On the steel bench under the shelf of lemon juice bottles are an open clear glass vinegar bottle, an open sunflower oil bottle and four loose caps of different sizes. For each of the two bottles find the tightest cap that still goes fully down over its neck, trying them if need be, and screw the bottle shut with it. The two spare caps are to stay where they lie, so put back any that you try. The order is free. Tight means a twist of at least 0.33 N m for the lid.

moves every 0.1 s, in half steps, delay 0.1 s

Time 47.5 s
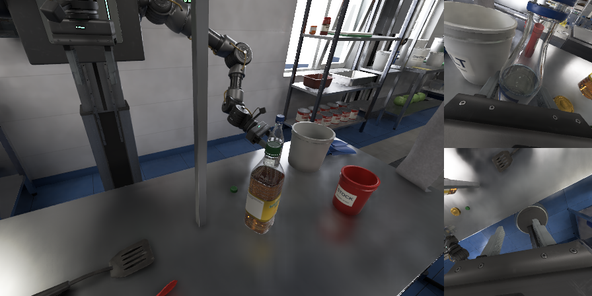C532 R427539379500600500403500476060e372433380 L562612433575538445441500419065e520541515

R498500501500504500500 L497478499
L492460497500502500500
R498500501500504500500 L475450485497506499500
L450456475497512499500
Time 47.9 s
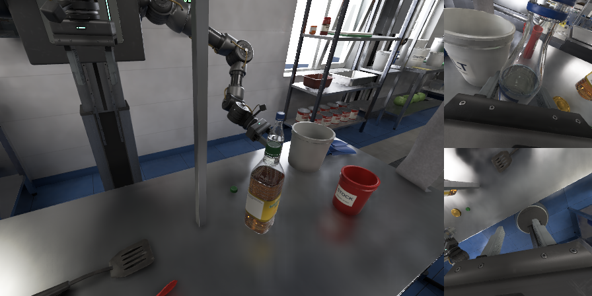C532 R427539379500600500402500478060e372434380 L561608433574538445440500420065e520538516

L430466465499516498500
L422472462499518498500
L413478458500522500500e498510487
L408480456500524500500
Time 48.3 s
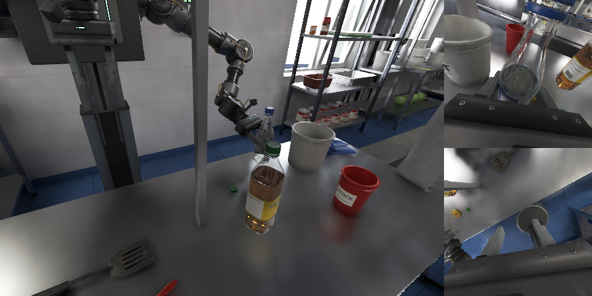C532 R427539379500600500402500479060e372434380 L546602426568538437431500427065e521538517

L400482450498524501500
L396484450498524501500
L391482449499526498500
L388482448499528498500
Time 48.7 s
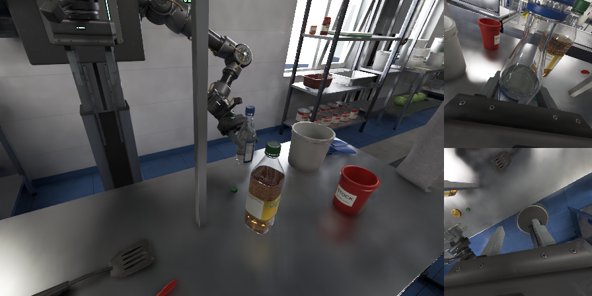C532 R427539379500600500402500479060e372434380 L526599417556538426420500440065e519542514

L388484448498526501500e487532469
L391484449498526501500e487530464
L391482449500526500500
L389484449500528500500
